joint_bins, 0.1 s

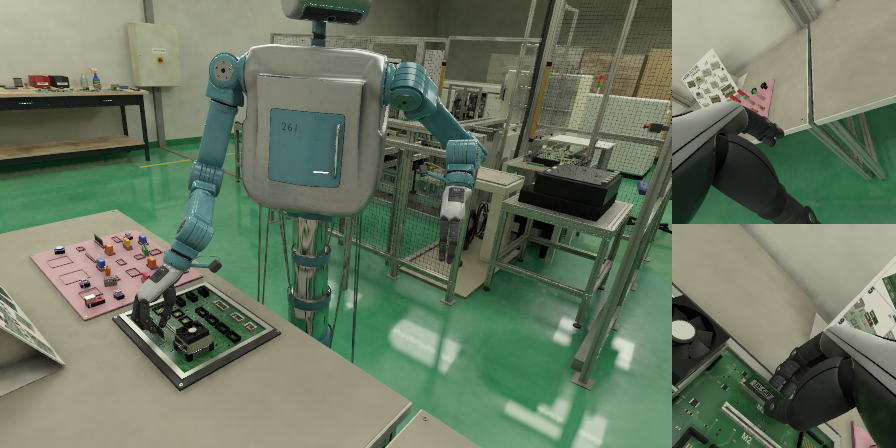R joints 10 13 -26 82 -21 -62 63, 466 -240 30, 7 -4 -100, 87 -49 8, 10, tips 15 34 124, 23 60 125, 6 60 125. L joints -44 37 33 144 41 -67 14, 256 376 229, 0 0 -100, -100 0 0, 96, tips 15 12 123, 21 -106 124, 4 -106 125. Torso joints 504. Base. Camera 1157 281 622, -91 -16 -38, -20 98 6

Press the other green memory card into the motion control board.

128 128 128 128 128 128 128 34 128 128 128 129 129 128 128 128 128 128 128 128 128 128 128 128 255 128 128 128 128 128 128 128 128 128 128 128 128 128
